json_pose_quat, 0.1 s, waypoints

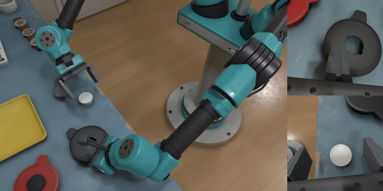R 791 -105 75, -1 76 -65, 100 0 -1, 94. L 910 103 46, 33 -69 -64, -91 -42 -1, 0. Camera 1007 422 733, -42 -44 -80, -73 68 1
{"right": {"position": [0.791, -0.105, 0.075], "rotation": [0.298, -0.645, -0.641, -0.290], "gripper": 0.094}, "left": {"position": [0.910, 0.103, 0.046], "rotation": [0.224, 0.763, -0.490, 0.358], "gripper": 0.000}}

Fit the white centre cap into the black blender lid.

{"right": {"position": [0.793, -0.104, 0.075], "rotation": [0.303, -0.631, -0.652, -0.291]}, "left": {"position": [0.910, 0.104, 0.045], "rotation": [0.224, 0.764, -0.488, 0.357]}}
